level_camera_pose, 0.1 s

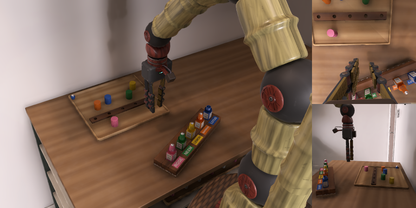R 27 742 882, 0 100 1, 83 -1 56, 27. Base. Camera 878, 3 65 76, 100 -4 0
R507686470500600501583499556027 B500500500

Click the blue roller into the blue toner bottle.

R492688477499600501583500556027
